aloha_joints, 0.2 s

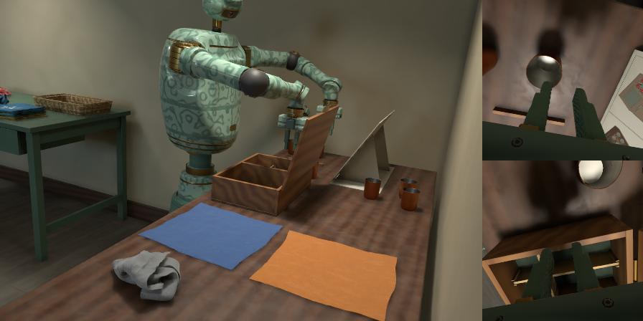R joints 86 18 -98 99 110 -99 25, 415 -38 134, -1 -2 -100, 100 -4 -1, 24. L joints 97 62 -112 95 -115 82 98, 464 376 130, 0 -1 -100, 100 -4 0, 27. Torso joints 384. Base. Camera 846 -1550 516, -37 89 -28, 91 40 7
[1.685, 1.076, -1.949, 1.666, -2.000, 1.437, 1.706, 0.24, 1.498, 0.317, -1.704, 1.734, 1.928, -1.729, 0.443, 0.22, 0.384, 0.000, 0.000, 0.000]

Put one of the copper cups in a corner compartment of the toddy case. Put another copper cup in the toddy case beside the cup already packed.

[1.685, 1.077, -1.949, 1.666, -1.999, 1.436, 1.705, 0.24, 1.490, 0.176, -1.686, 1.545, 1.937, -1.731, 0.396, 0.22, 0.384, 0.000, 0.000, 0.000]
